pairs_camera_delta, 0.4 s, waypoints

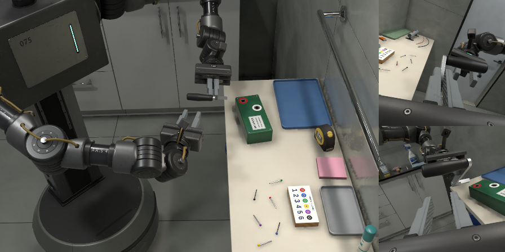R 6 -30 1219, 28 -63 72, 96 17 -22, 28. L 70 -93 1247, -3 71 -70, -100 -6 -2, 5. Camera 961, -7 -73 -68

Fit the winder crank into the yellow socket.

R: position x=+0 y=+0 z=+0 | L: position x=-51 y=+17 z=-28 rotation rx=-4.3 ry=+11.9 rz=+6.1 grip=-5
